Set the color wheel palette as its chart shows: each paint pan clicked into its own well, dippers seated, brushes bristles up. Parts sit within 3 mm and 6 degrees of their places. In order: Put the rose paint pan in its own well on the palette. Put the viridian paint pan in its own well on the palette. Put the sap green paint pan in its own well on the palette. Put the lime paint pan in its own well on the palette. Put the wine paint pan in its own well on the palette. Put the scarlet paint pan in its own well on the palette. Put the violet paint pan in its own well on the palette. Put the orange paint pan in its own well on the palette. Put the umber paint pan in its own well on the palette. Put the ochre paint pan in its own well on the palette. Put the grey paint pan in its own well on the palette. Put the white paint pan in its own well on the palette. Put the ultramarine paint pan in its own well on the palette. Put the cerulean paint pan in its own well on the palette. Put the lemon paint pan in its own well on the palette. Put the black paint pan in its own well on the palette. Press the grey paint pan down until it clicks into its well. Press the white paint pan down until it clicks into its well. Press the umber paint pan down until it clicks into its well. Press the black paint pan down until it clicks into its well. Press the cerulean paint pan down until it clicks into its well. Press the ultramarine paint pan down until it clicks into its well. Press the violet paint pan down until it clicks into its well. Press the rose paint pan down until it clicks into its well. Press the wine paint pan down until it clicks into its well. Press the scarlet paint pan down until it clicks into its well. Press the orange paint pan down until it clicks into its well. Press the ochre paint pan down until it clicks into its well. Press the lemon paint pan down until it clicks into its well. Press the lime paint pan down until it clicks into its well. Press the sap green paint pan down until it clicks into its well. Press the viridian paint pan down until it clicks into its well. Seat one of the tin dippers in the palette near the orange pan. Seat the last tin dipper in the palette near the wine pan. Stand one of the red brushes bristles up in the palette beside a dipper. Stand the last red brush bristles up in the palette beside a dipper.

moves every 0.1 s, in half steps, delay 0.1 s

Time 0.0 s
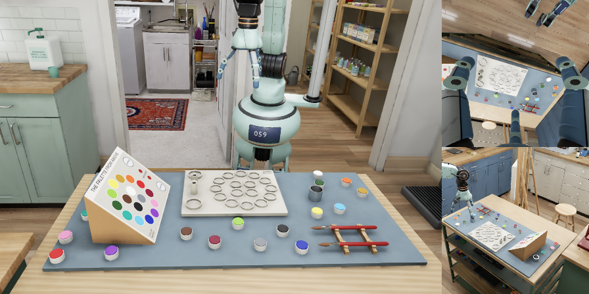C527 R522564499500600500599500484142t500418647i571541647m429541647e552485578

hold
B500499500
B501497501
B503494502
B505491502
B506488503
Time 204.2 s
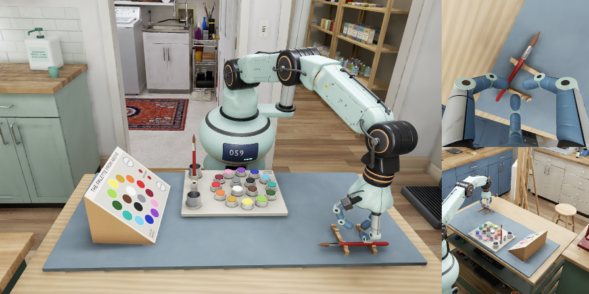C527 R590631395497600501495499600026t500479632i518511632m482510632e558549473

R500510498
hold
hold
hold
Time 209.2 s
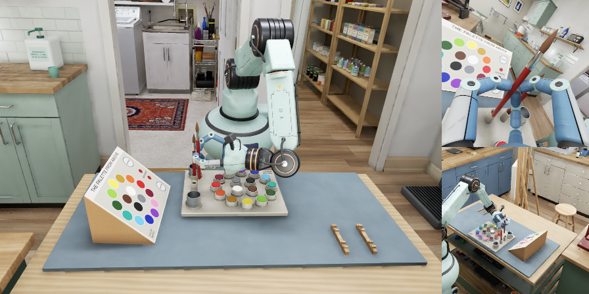C527 R487605443404506528528500596012t500485632i511508631m488507632e537531475

R496506501
hold
Ri500498499
R500500500
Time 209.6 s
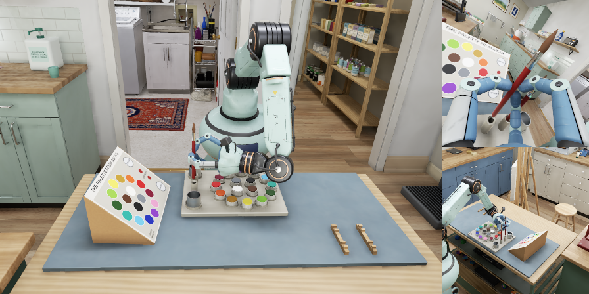C527 R484606445404500530530499596012t500485633i511508632m488507632e536533474

hold
hold
R502504500502500500500
R502510500504500499500
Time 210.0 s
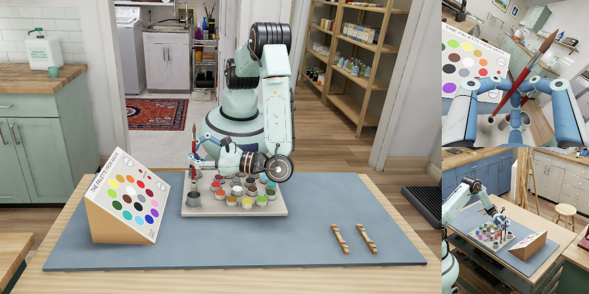C527 R484606445404501530529499596012t500485633i511508631m488507632e536533474

R502516498
R502522500
R500532500
R500540500
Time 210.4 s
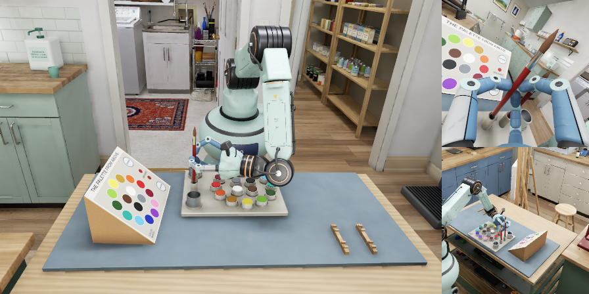C527 R484608445404501530530497596012t500485633i511508631m488507632e536535472

R500540500
R500534500
R500520500
R500508500
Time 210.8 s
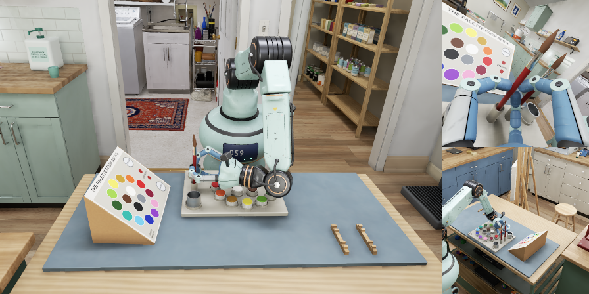C527 R484617445404500530530497595012t500485633i511508631m488507632e536542470

hold
R500502500
hold
hold
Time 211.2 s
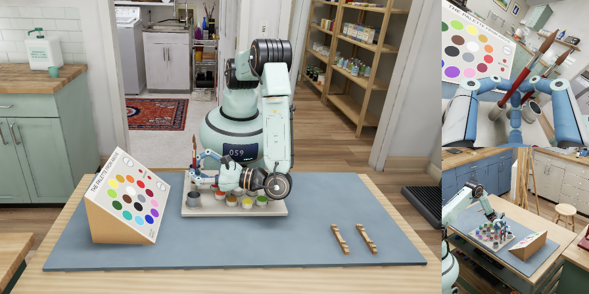C527 R484618445404501530530498596012t500485633i511508631m488507632e536543469

hold
Rt500501500i500499500m500499500
Rt500499500i501501500m499501500
Rt500497500i503501500m497501500
hold
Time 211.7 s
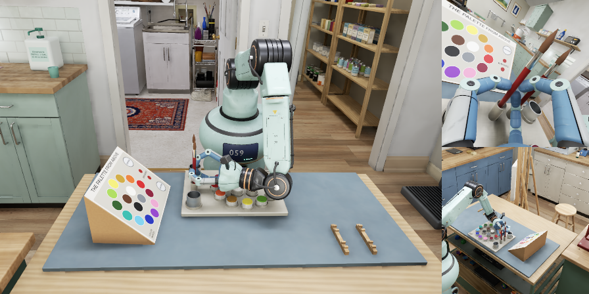C527 R484618445404501530529498596013t500484633i511508631m488508632e536543469

Ri502501500m498501500
Rt500498500i502501500m497502500
R502496498i502501501
R502492498i503501501m498501500
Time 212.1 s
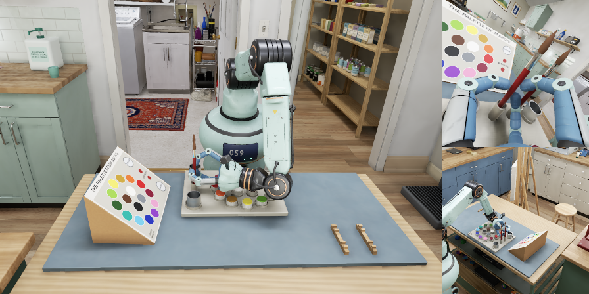C527 R484618445404501530530497596019t500481633i514509631m485509632e536543469

R504492499
R508492499
R519490495
R532486490t500494500i505503501m495503501
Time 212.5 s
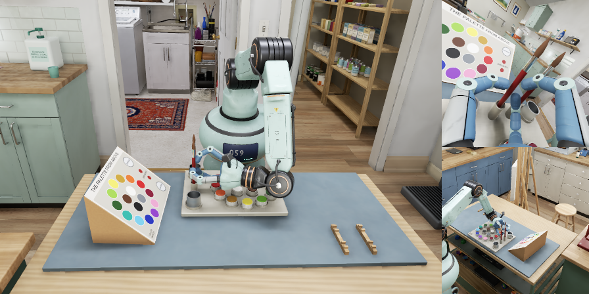C527 R485617445404501530530497596022t500481633i516510632m483510632e537542470

R549474483499500494500t500486501i512507502m488507502
R564458479496500487500m489506501
R565440481495500481500i508504501
R561428482493500477500t500498500
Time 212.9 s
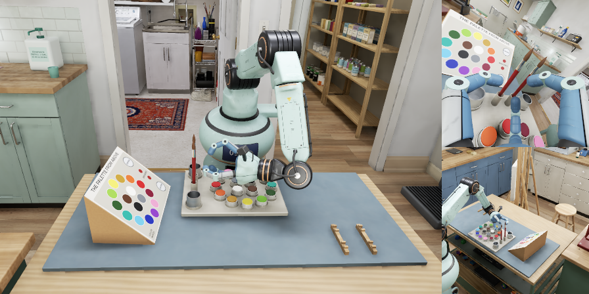C527 R495611441405506529529497596043t500469634i525515634m475515634e542537473

R549420485492500475500
R536420489492500475500
R521436493495500481500
R511458495497500490500
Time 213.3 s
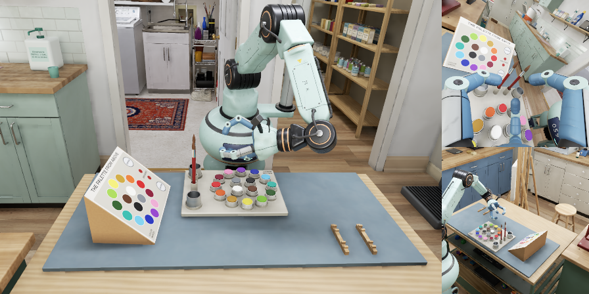C527 R507593438408527528528497596049t500467634i528516634m472516634e544522482

R504480499499502496500
hold
R500500500500500500500
hold
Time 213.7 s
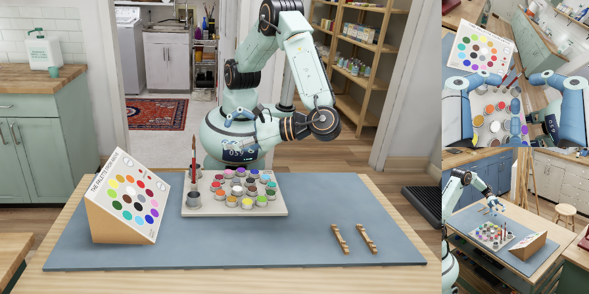C527 R508589438409530528529497596049t500467634i528516634m472516634e543517485

hold
hold
hold
hold
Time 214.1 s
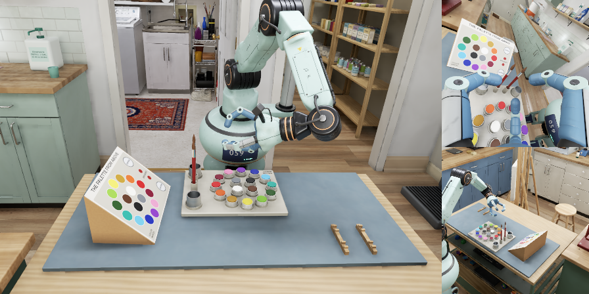C527 R508589438409530528528497596049t500467634i528516634m472516634e544517485

hold
hold
hold
hold
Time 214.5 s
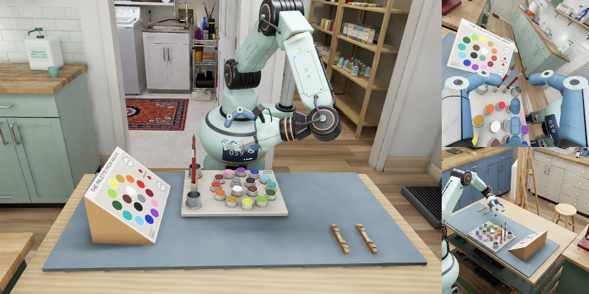C527 R508589438409530528528497596049t500467634i528516634m472516634e544517485

done
